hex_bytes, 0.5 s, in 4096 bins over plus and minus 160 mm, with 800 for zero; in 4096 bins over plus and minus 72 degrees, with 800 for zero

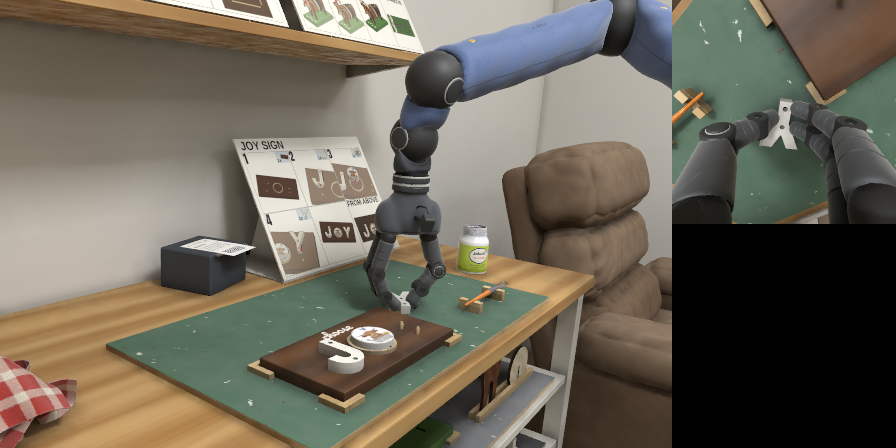R 128 311 938, 0 100 -1, -98 0 -21, 13, tips 0 -18 176, 15 17 178, -15 18 177. Base. Camera 345, 1 20 98, 100 -5 0

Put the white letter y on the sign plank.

98286E6218097F46E1FFF800800800800800800800800800800800800
